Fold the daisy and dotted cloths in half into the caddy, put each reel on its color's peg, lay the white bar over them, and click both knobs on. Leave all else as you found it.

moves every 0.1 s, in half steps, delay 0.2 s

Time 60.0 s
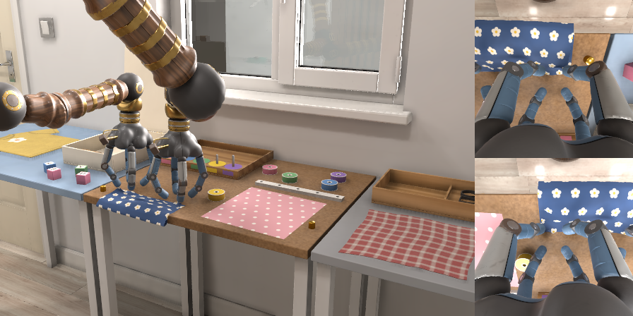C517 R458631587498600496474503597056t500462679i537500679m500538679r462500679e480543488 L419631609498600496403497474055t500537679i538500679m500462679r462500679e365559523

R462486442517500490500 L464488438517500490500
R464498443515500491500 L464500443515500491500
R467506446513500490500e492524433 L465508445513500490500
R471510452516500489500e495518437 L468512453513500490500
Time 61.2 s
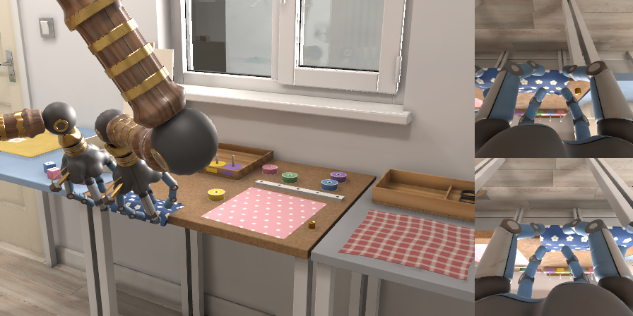C517 R443636563525587543470465589056t500462679i538500679m500538679r462500679e477555445 L405636585524587543408535482056t500537679i538500679m500462679r462500679e289569520

R499514497520500489500 L499516497521500487500
R499508497514500493500 L499508497513500490500
hold
hold
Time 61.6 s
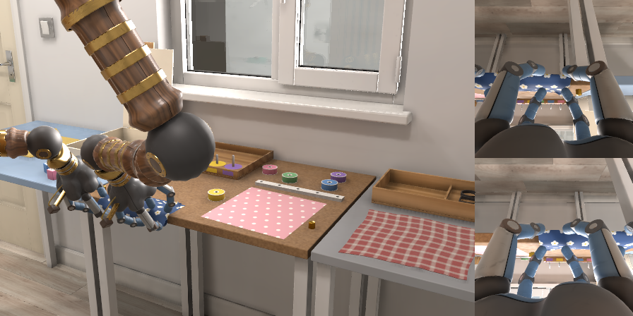C517 R443639563532577555466455583056t500462679i538500679m500538679r462500679e476556441 L405639585532577555412545488056t500537679i538500679m500462679r462500679e283567520

hold
R496504498506500496500t500498500i502500500m500502500r498500500 L501504498508500497500t500502500i501500500m500499500r499500500
R493508497515500491500t500492500i508500500m500507500r492500500 L504508495515500491500t500507500i507500500m500493500r493500500
R493510497520500489500m500507500 L502508495518500488500t500508500i508500500m500492500r492500500
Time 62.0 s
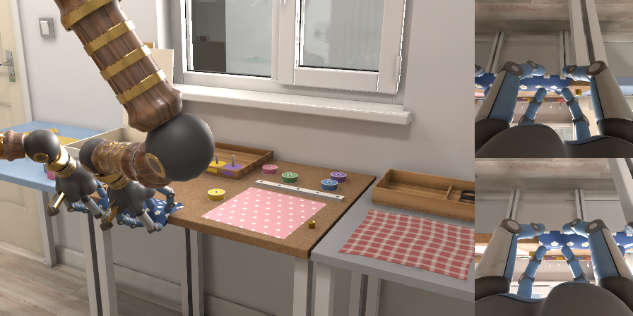C517 R443640563533575557465454582057t500462679i538500679m500538679r462500679e476556441 L405640585533575557412547490056t500538679i538500679m500462679r462500679e282567520

R496510498521500487500 L499508497521500487500
R499510502521500487500 L501508503523500488500
R504508506521500487500 L503508508521500487500
R506504511517500490500 L508504512516500489500
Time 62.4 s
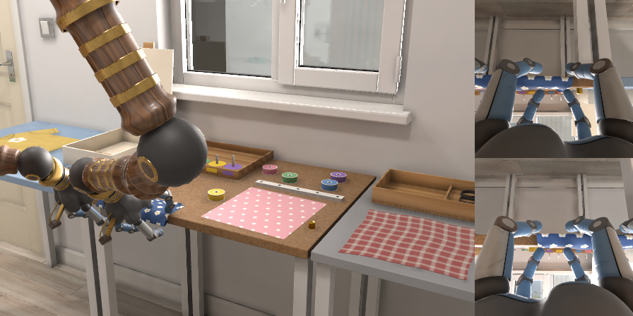C517 R443642563539563567461445574071t500454679i545500679m500545679r455500679e473558439 L406641585539562568417555497071t500545679i546500679m500454679r454500679e281567518

R508502517511500494500 L509500515511500494500
R510500517e488506503 L511498516
R509498515 L508498517
R504496511 L506498511
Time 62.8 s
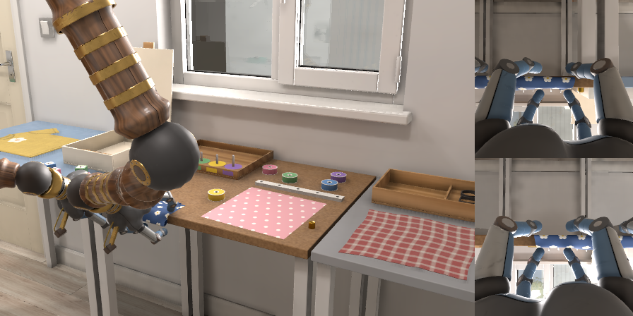C517 R445642567542554572458441569071t500454679i545500679m500545679r454500679e470560440 L408642589542554573420560502072t500545679i546500679m500454679r454500679e283568517

R504496506 L502498505
hold
hold
L498498499
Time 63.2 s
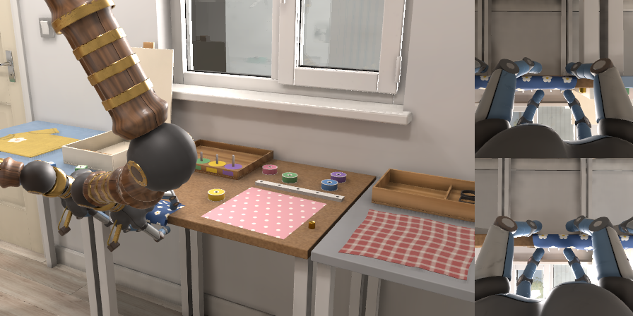C517 R446642569542555572458441569071t500454679i545500679m500545679r454500679e470560440 L409641591542554573420560502072t500545679i546500679m500454679r454500679e284568517

hold
Rt500503500i498500500m500498500r503500500 Lt500496500i496500500m500503500r504500500
R498494495t500509500i492500500m500492500r508500500 L497496497t500491500i490500500m500509500r510500500
R497490492497500503500t500513500i488500500m500489500r512500500 L494494493497500503500t500487500i487500500m500512500r513500500
R497488492491500505500t500513500i488500500m500488500r512500500 L492492492491500505500t500487500i486500500m500512500r514500500
R497488492489500506500t500510500i488500500m500488500r512500500 L493490495489500506500t500493500i486500499m500513500r514500499
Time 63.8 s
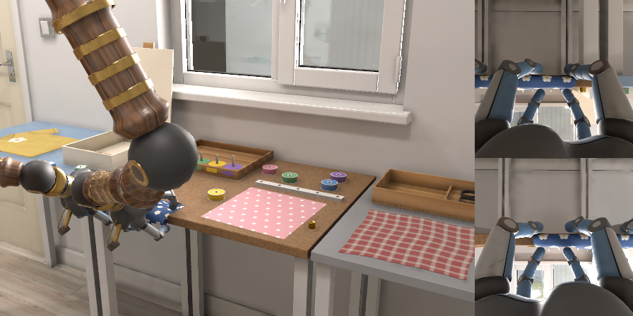C517 R446641568542556572458441570058t500462679i539500679m500539679r461500679e471559440 L408641590542555572419559502057t500538679i538500680m500461679r462500680e283568517

R496488494489500506500t500498499i488500500m500488500r512500500 L495488496489500506500t500502499i499499499m500513500r514500499
R500490496488500508500i488500500m500488500r513500500 L497488497488500508500m500513500r501501499e499498513
R500490496488500508500i500500499m500487500r513500500 L497490497486500507500i504499499m500513499
R500490496486500507500r501500499 L495490496486500507500t500493498i490499497m500505496r506501497
